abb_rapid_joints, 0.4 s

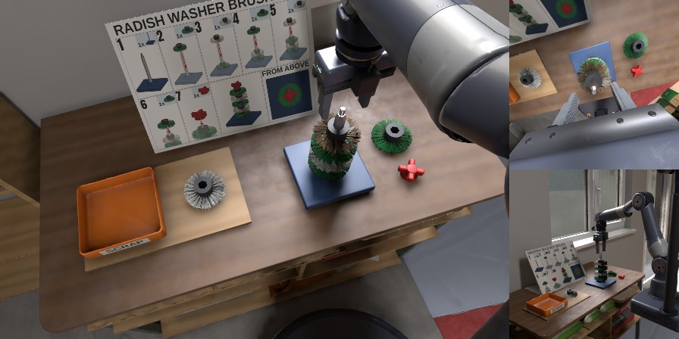R joints 0 31 74 0 75 -9, 539 -1 241, 0 0 -100, 16 -99 0, 62. Torso joints 455. Base. Camera 191 171 718, 47 -1 -88, -14 -99 -6
MoveAbsJ [0.1,30.7,73.9,-0.2,75.2,-9.4], vmax, fine, tool0;
g_MoveTo 61.9;
Set_torso [455.4];
Set_base [0.0,0.0,0.0];

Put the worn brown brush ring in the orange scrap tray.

MoveAbsJ [0.1,34.2,78.7,-0.2,66.9,-9.4], vmax, fine, tool0;
Set_base [0.0,0.2,0.0];
